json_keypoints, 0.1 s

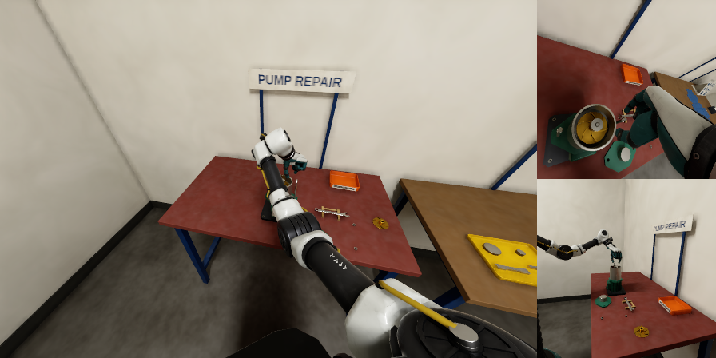R 620 -372 263, -1 0 -100, 33 -94 0, 21, tips 15 22 124, 15 72 126, 6 44 74, -10 40 66, -21 39 60. Base. Camera 74 -37 733, 73 -30 -62, -38 -92 0
{"arm": {"points": [620.6, -372.3, 383.1, 613.2, -352.9, 263.2, 626.8, -391.4, 263.0], "thumb": [15.1, 21.8, 124.2], "index": [15.0, 71.6, 125.7], "middle": [6.3, 43.7, 74.1], "ring": [-9.9, 40.2, 66.2], "little": [-21.4, 39.3, 59.9]}, "base": [0.0, 0.0, 0.000]}

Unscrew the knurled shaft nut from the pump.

{"arm": {"points": [639.5, -350.0, 381.1, 635.3, -330.4, 261.0, 644.1, -370.0, 261.1], "thumb": [15.2, 21.6, 124.2], "index": [15.5, 71.8, 125.1], "middle": [6.3, 43.7, 74.2], "ring": [-10.8, 40.1, 66.1], "little": [-21.0, 38.8, 60.2]}, "base": [-0.1, 0.0, 0.000]}
